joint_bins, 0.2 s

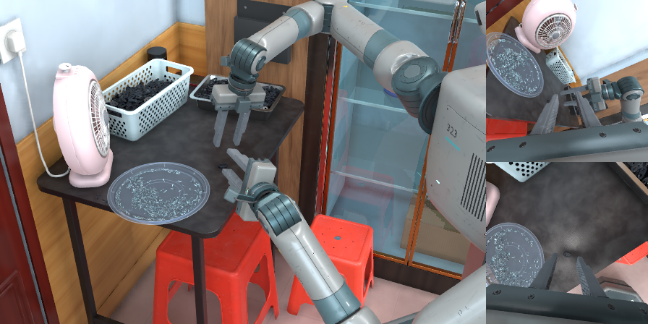R joints 54 95 -55 127 79 -84 124, 420 -556 85, 17 -15 -97, -99 -1 -17, 46. L joints 42 -6 -55 100 62 -45 52, 484 -358 157, 2 -99 -14, -31 -14 94, 40. Torso joints 564. Camera 905 760 993, -31 -76 -57, -93 37 0

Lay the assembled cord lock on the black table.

132 132 130 141 120 125 137 91 128 128 128 128 128 128 128 79 128
